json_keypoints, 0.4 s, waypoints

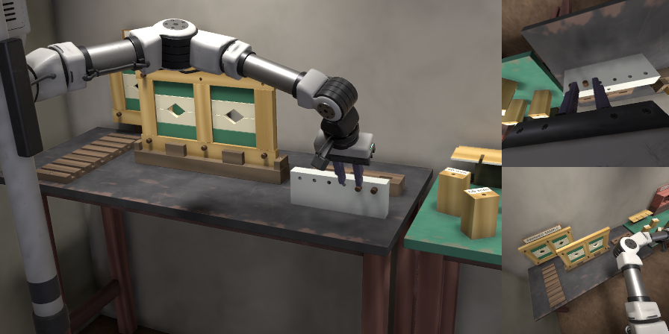R 654 -508 107, 45 1 -89, -1 100 0, 26. Base. Camera -528 -890 630, 82 43 -37, 45 -89 -4
{"arm": {"points": [600.0, -508.9, 214.5, 653.8, -531.4, 107.1, 653.4, -485.0, 107.2]}, "base": [0.0, 0.0, 0.000]}

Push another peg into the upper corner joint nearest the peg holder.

{"arm": {"points": [631.5, -512.0, 180.4, 686.1, -535.8, 73.7, 686.3, -489.4, 73.5]}}
